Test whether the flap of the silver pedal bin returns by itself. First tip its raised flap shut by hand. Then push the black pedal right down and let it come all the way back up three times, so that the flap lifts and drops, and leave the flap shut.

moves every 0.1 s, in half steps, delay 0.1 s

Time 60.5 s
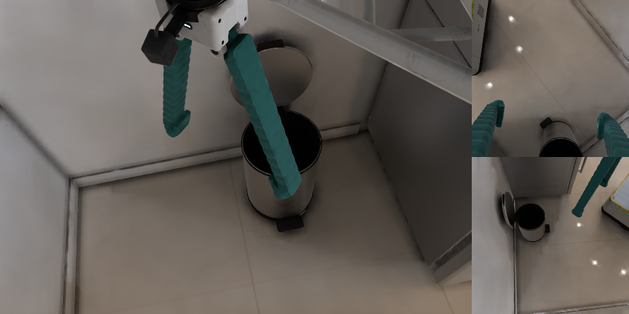C559 R487643335500600500418500557190e556517228

hold
R503504511500502500500
R509514529501508501500
R514526553503512503500
R521534572504516504500
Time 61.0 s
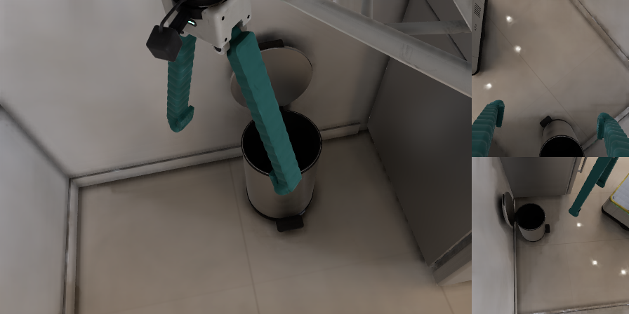C559 R488645339500600501420499560190e556518230

R523540585506520502500
R525542592506522502500
R525542592507522504500
R525544595509522502500
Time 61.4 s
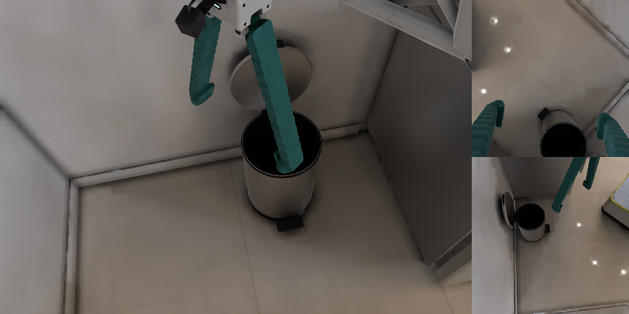C559 R493654357498600503429496571190e556524241

R525544592509522502500
R524544594509522502500
R527542593510522504500
R525542592510522504500
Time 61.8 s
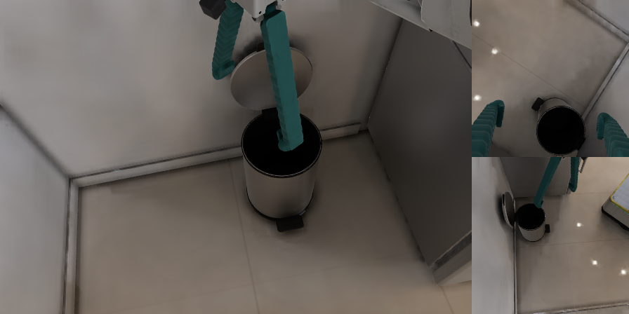C559 R498663377496600507442492581190e556533254

R527542593510522504500
R524544594509522502500
R524544594509522502500
R524544594510522504500
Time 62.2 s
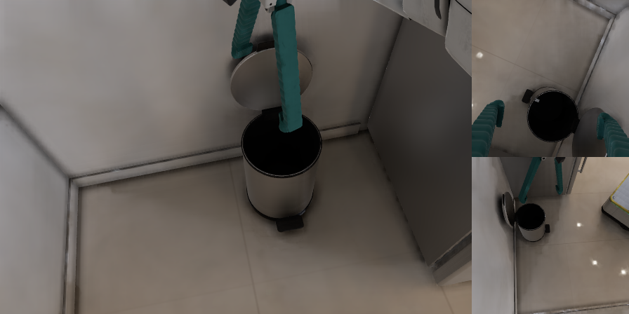C559 R504672397496599511456488589190e557543267

R524542594510520504500
R527542593510520504500
R525544589509520502500
R523538582509520502500
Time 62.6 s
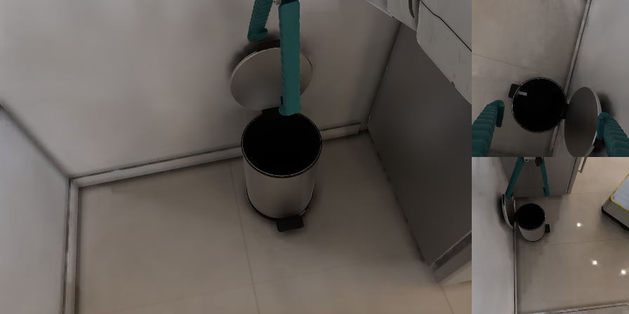C559 R509682417496599516471484594190e558555279

R520530568509516502500
R514520547507512501500
R506510527
R501506511504502501500
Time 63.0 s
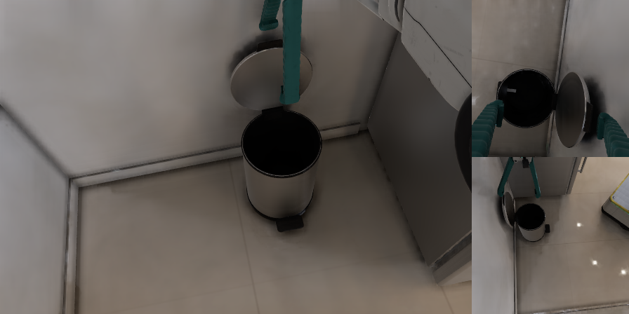C559 R513687429496598519481481596190e558565288

hold
hold
hold
hold
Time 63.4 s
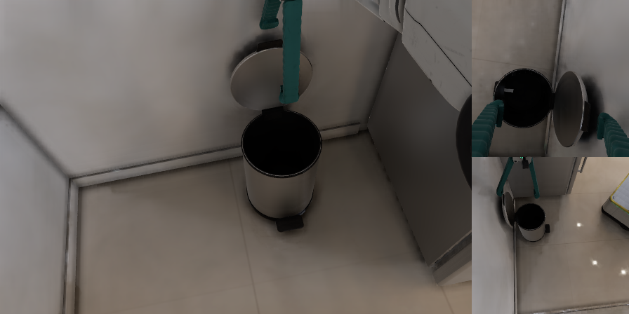C559 R513688430496598520482479596190e558565288

R499512507
R498526517
R499538523
R499536523
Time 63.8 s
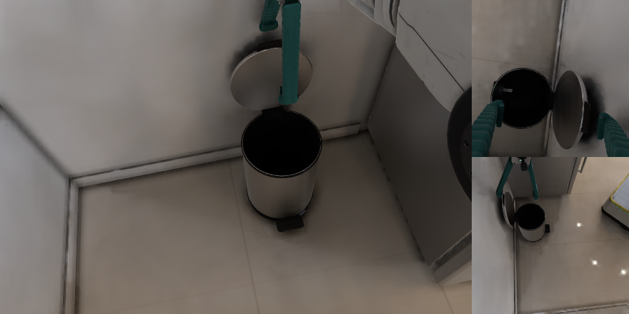C559 R512692432496598520482479596190e558567290

R500538516
R500538508
R500534503
R501532496
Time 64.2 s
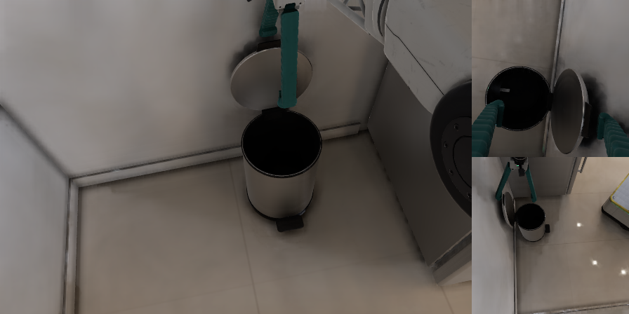C559 R512699435496598520482479596190e557573294

R504520480
R506506463500500500496
R510502447
R512504436500500500460
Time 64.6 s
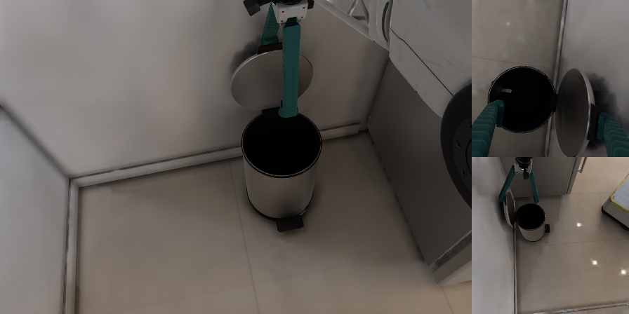C559 R513704430496598521482479596190e558570291

R515504423499500501460
R517508411497500503460
R518516401497500503460
R518518396499500504460
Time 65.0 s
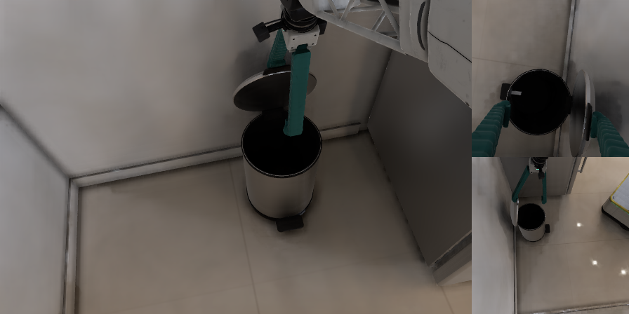C559 R516706413494597522482477596160e561554280

R519524397500500503460
R521530398500500503460
R520540400501500501460
R518542401503500503460
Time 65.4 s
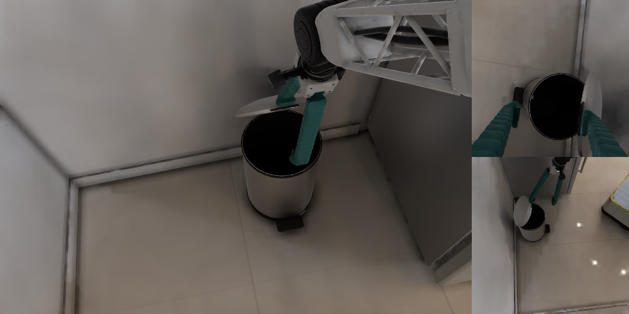C559 R520712392491596525483474595123e565539266

R517546403503502503460
R520550405503502503460
R517558411503500503460
R516566418504500504460
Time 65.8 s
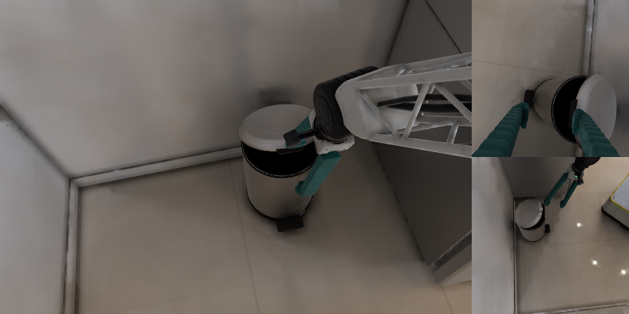C559 R524722371489595530484468594087e567531256

R513580434504500504460
R510592450503500503460
R505604470500500500460
R501604490500500500460
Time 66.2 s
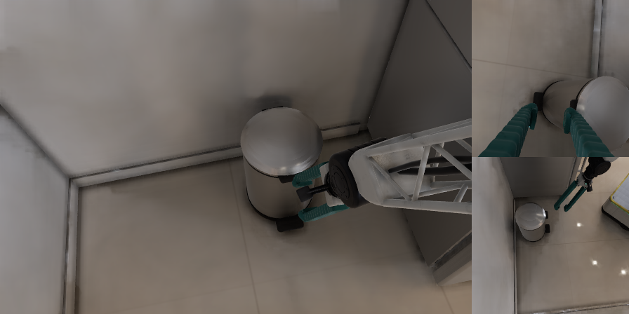C559 R527740359487593534485464592051e566532257

R498608509500500500460
R497604521501500501462
R495604527
R493604529503500500500
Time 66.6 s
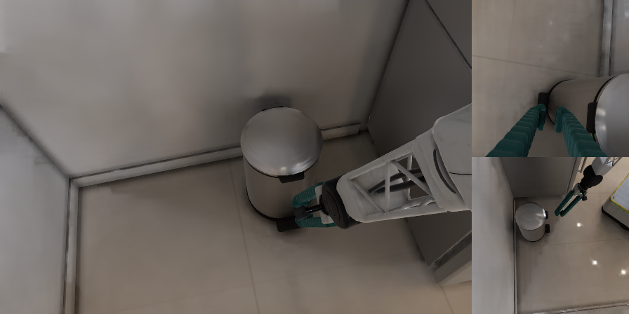C559 R526763361487593535485464592015e560546272

R496604529504500501500
R496604531
R495602530
R493604529504500501500
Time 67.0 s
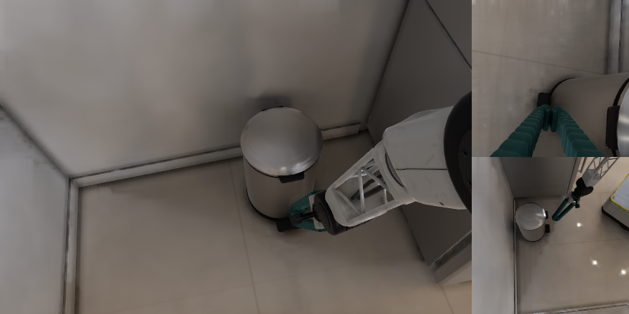C559 R525785367487593535485463592000e555564286

R495602530
R496604529504500501500
R497598527504500501500
R496588526
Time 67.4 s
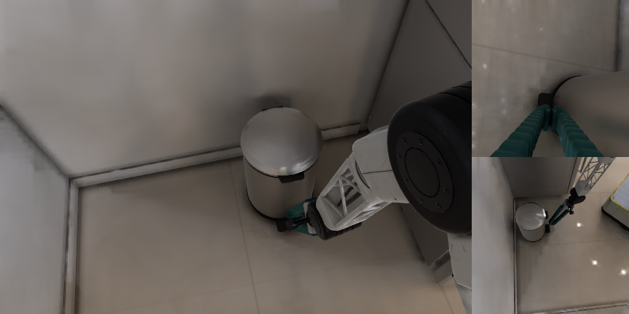C559 R524807373486592536485462591000e551584299

R497566519504500501500
R498542514
R500518506
hold
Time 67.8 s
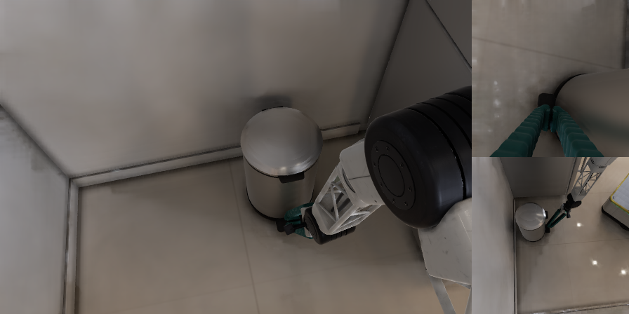C559 R523820377486592537486461591000e549598306

R500498500
hold
R499502501
R499518507
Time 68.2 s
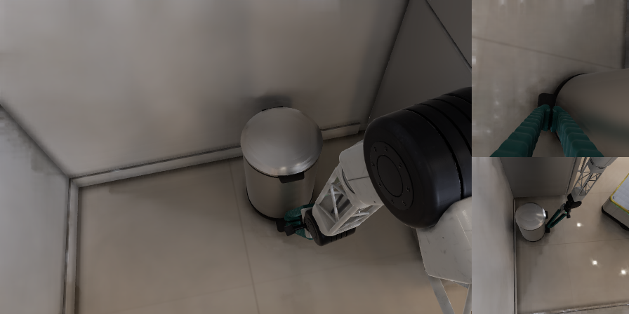C559 R523820377486591538486460591000e549599306

R497534513
R497544516
R497544513
R498540509
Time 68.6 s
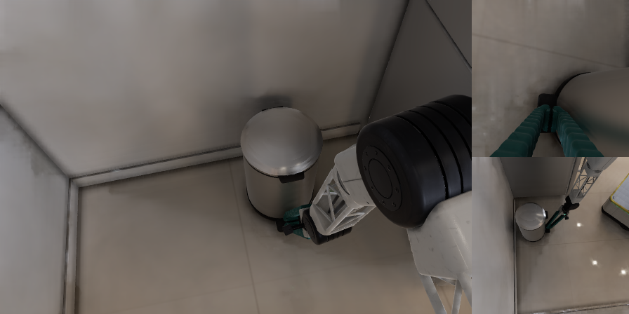C559 R523828380486592538486461591000e549605308

R499530504
R500524500
R500522500
R500522500
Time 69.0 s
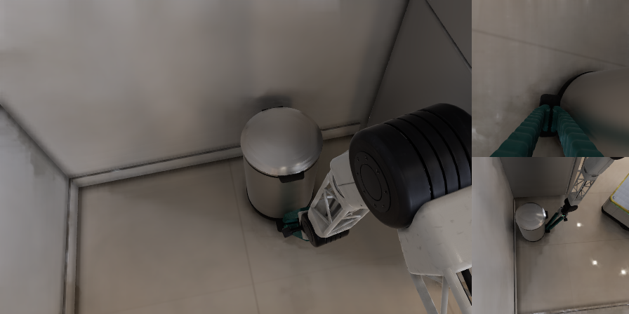C559 R522834381486591538486460591000e548612311

R500530500
R500536500
R500538500
R500538500
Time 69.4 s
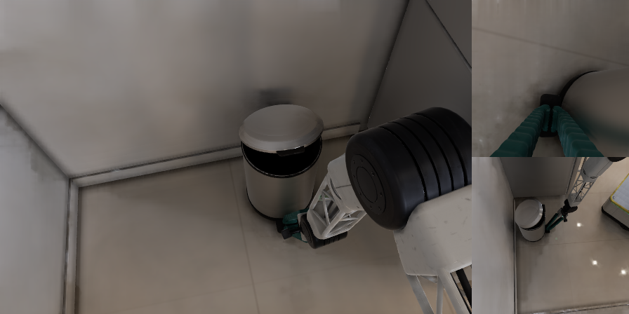C559 R522837381487592538486460591000e547615312

R500536500
R500528500
hold
hold
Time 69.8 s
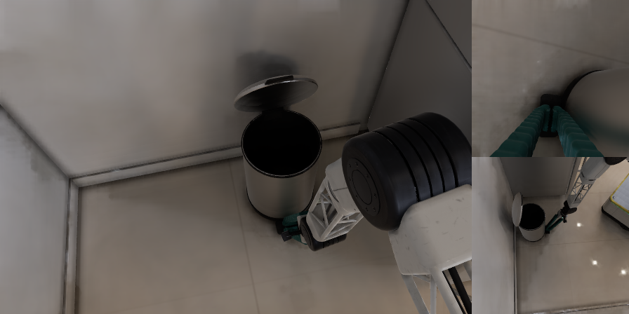C559 R522841381486591538486460591000e547619313

hold
R501488499
R501464499
R500446500
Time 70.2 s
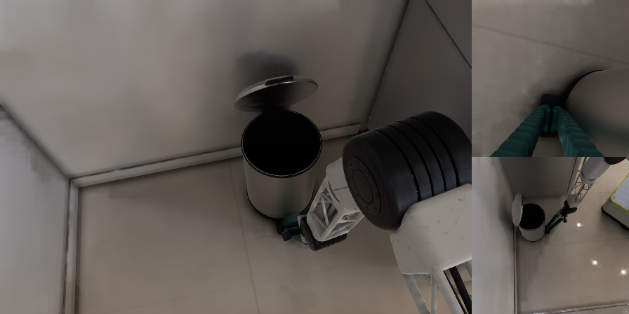C559 R522839381486591538486460591000e547619313

R500448500
R500468500
hold
R500500500
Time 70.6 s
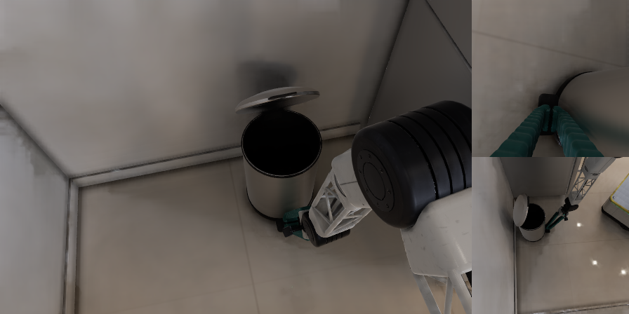C559 R522831381486591538486460590000e548610310

hold
hold
hold
hold
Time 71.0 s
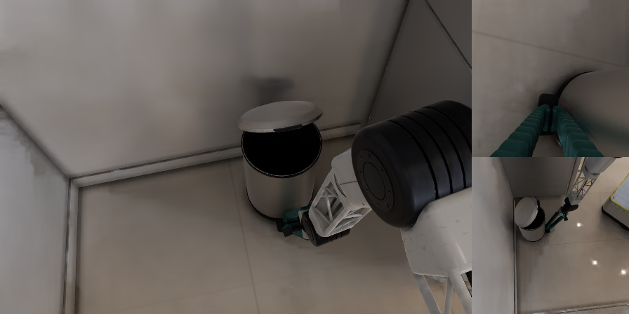C559 R522831381486591538486460591000e548610310

hold
hold
hold
hold
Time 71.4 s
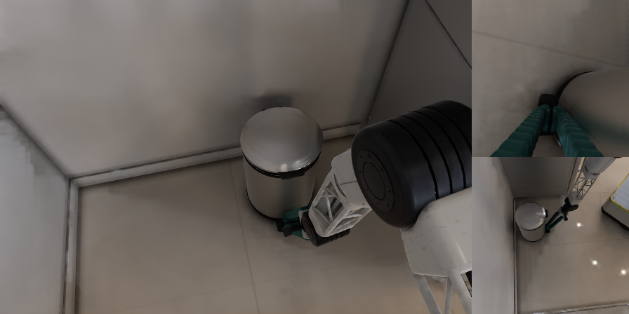C559 R522831381486591538486460591000e548610310

hold
R500508500
R500516500
R500522500
R499520501
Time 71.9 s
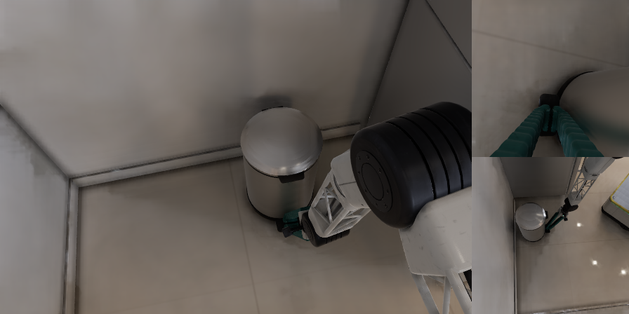C559 R522833381486591538486460591000e548612311

R500524500
R500532500
R500536500
R500538500
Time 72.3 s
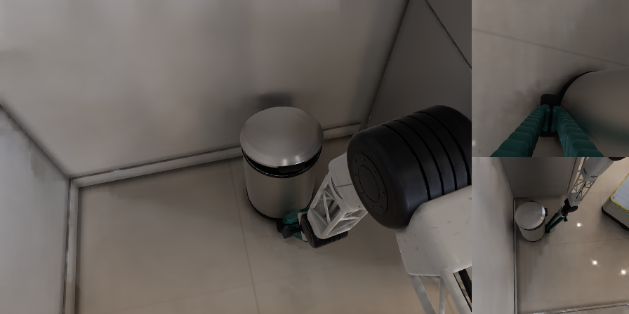C559 R522835381487592538486460591000e547614311

R500538500
R500536500
R500528500
hold
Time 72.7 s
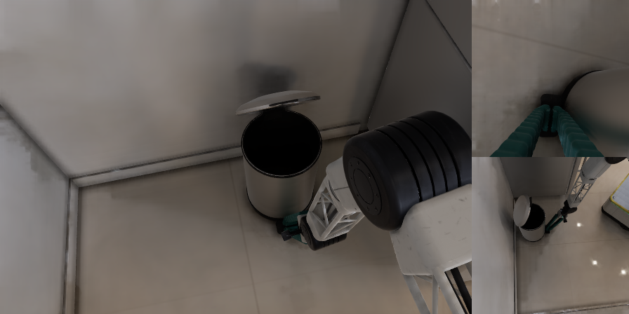C559 R522840381487591538486460591000e547618313

hold
hold
R501488499
R501464499
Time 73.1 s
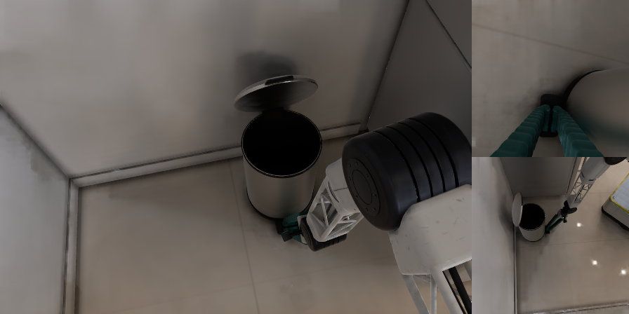C559 R522841381486591538486460591000e547619313

R499446501
R499450501
R500468500
hold
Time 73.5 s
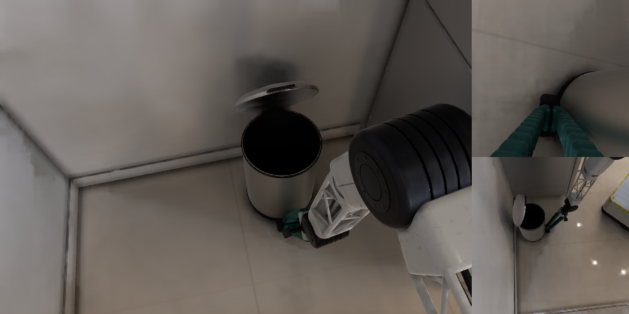C559 R522832381486591538486460590000e548611310

hold
hold
hold
hold
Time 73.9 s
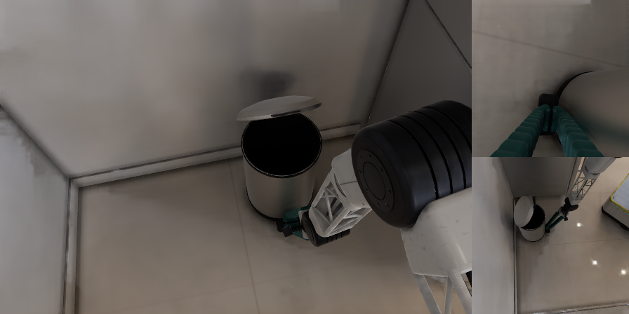C559 R522831381486591538486460591000e548610310

hold
hold
hold
hold
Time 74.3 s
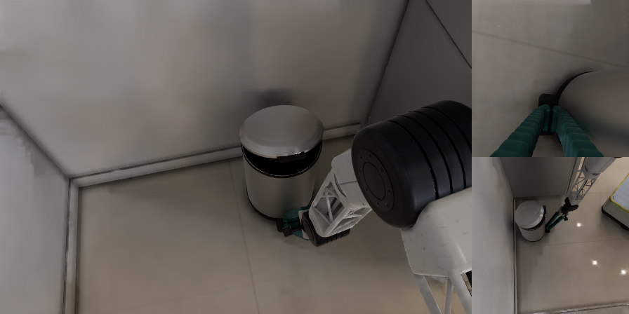C559 R522831381486591538486460591000e548610310

hold
R500508500
R500518500
R500522500
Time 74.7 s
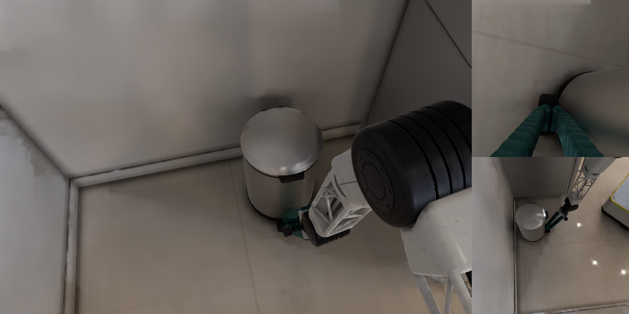C559 R522831381486591538486460591000e548610310

R499520501
R499524501
R500532503
R500536503
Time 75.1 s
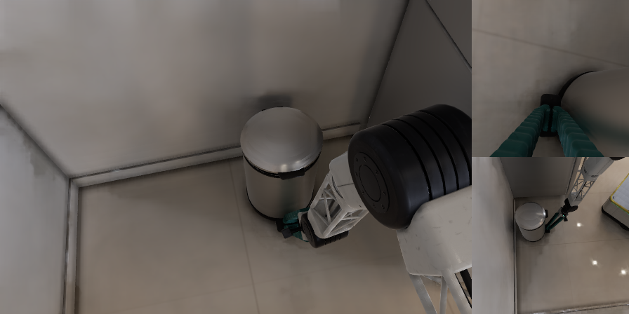C559 R522834380487592538486460591000e547613311

R500538503
R499538501
R499534501
R500526500
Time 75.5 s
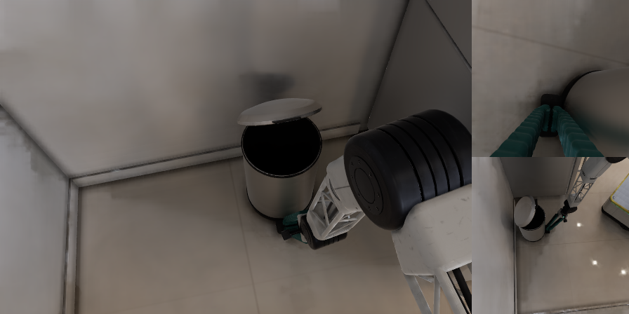C559 R522839381487592538486461591000e547617312

hold
hold
R500512500
R500508500
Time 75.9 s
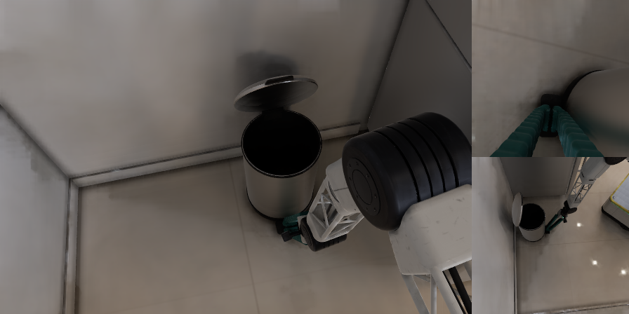C559 R522841381486591538486460591000e547619313

R501492499
R501470499
R500444497
R500432494500502500540
R502428486500502500540
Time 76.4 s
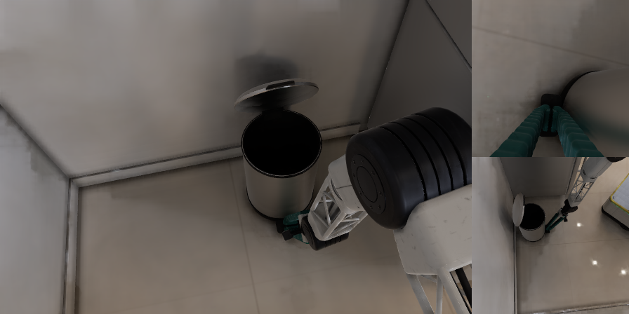C559 R522835380486591538486460590000e548614311

R504426477500500500540
R508420461499498501540
R510414447497500500540
R512412438497500500540
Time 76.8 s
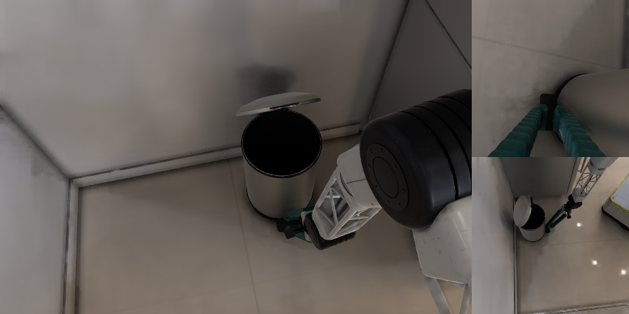C559 R523819375486591539486459590015e549598305

R510414437497500500540
R510414437497500500540
R510412437497500500540
R511416440497500500540
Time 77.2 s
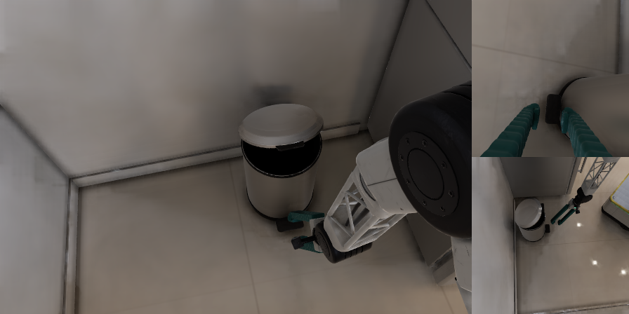C559 R526801362485591539487459590051e551579296

R509426444497500500540
R506444457497500500540
R504462471496500499540
R503482484496500499540
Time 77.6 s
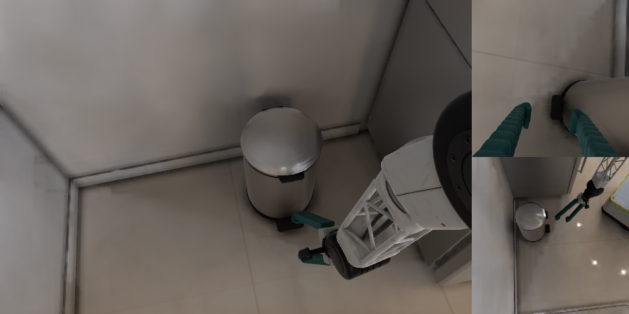C559 R528785351485591539487459590087e553563285

R501492496499500499540
R500500500500500500540
R499500501500500500540
R501500501500500500540
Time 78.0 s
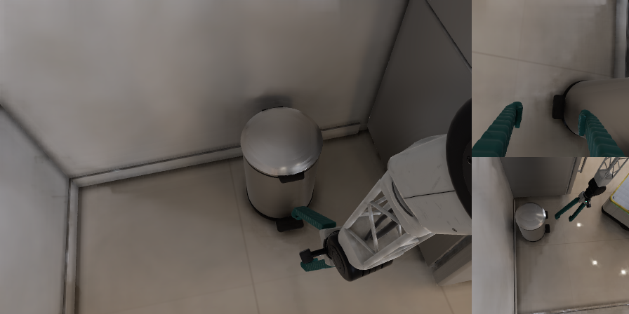C559 R528783349485591538487460591123e554561283

R500498500500500500540
R500500500500500500540
R500500500500500500540
hold
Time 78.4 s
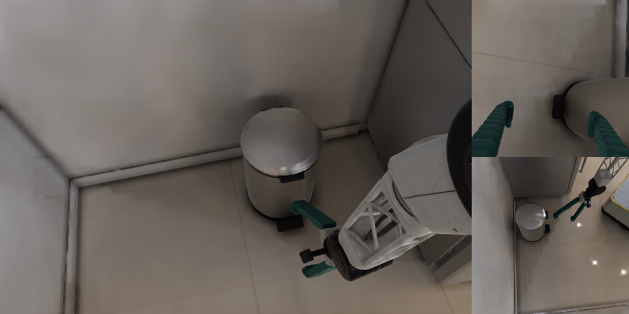C559 R528783349485591538487460591159e554561283

hold
hold
hold
hold
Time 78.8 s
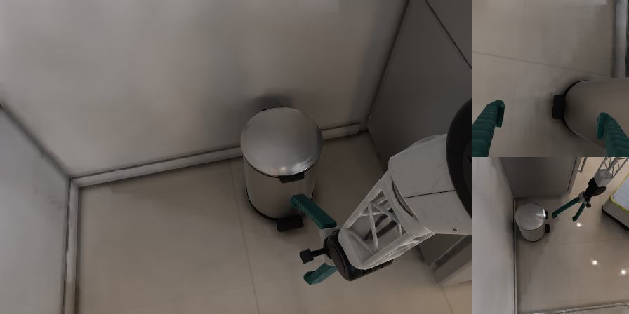C559 R528783349485591538487460591190e554561283

hold
hold
hold
hold
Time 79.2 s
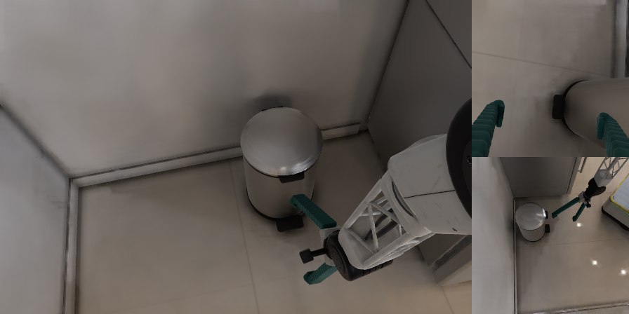C559 R528783349485591538487460591190e554561283

hold
hold
hold
hold
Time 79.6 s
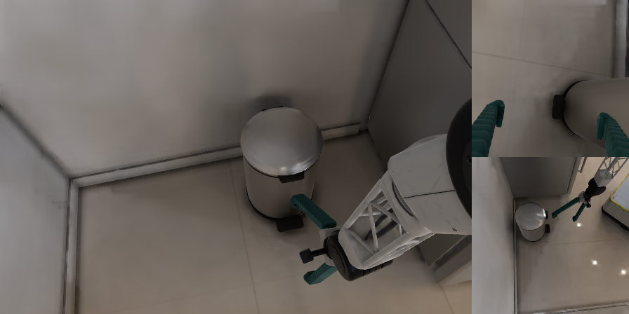C559 R528783349485591538487460591190e554561283

done
